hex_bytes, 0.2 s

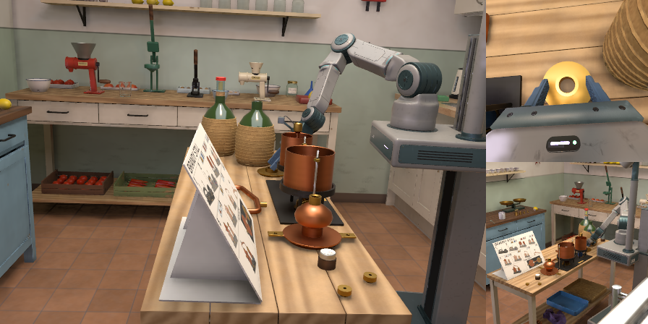R 132 433 1666, -61 79 -3, -5 0 100, 70. Base. Camera 1231, 1 25 97, 100 -5 0

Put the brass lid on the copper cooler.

7DC7FA8698008008005DA800800800
